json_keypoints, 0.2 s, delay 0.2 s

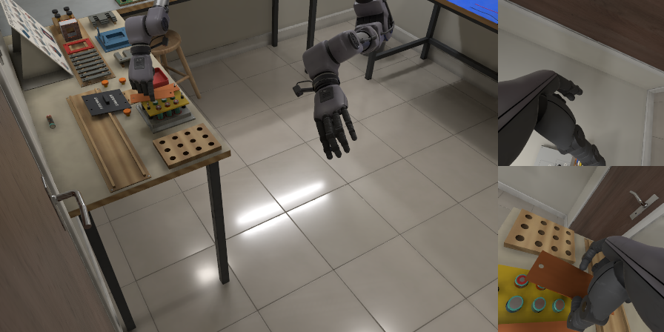R 222 -328 911, 2 1 -100, 91 41 3, 27, tips 14 18 109, 23 75 110, 5 45 63, -12 42 56, -28 40 51. L 480 332 1079, 34 53 -78, -92 2 -39, 96, tips 15 12 123, 26 -105 124, 5 -106 125, -16 -106 122, -40 -102 103. Base. Camera 1303 415 1778, -68 -25 -69, -33 94 -2
{"right": {"points": [218.7, -329.8, 1030.5, 200.1, -337.9, 909.9, 243.0, -318.4, 911.2], "thumb": [14.3, 17.7, 108.8], "index": [23.5, 75.2, 110.0], "middle": [5.0, 44.6, 63.0], "ring": [-11.7, 42.4, 56.1], "little": [-27.6, 39.6, 51.0]}, "left": {"points": [439.5, 269.0, 1172.9, 426.5, 333.6, 1057.1, 533.5, 331.2, 1101.8], "thumb": [15.0, 12.0, 123.1], "index": [25.9, -105.4, 124.4], "middle": [5.0, -106.2, 125.3], "ring": [-16.1, -106.3, 121.7], "little": [-39.7, -102.0, 103.2]}, "base": [0.0, 0.0, 0.000]}

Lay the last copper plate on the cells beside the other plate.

{"right": {"points": [185.0, -308.3, 1015.2, 174.1, -314.5, 894.8, 198.7, -294.3, 895.7], "thumb": [16.4, 31.1, 105.1], "index": [22.5, 62.8, 105.5], "ring": [-11.5, 41.6, 56.5], "little": [-27.4, 39.7, 51.0]}, "left": {"points": [439.7, 268.8, 1173.0, 426.8, 333.5, 1057.2, 533.8, 331.0, 1102.0]}, "base": [-0.1, 0.2, 0.000]}
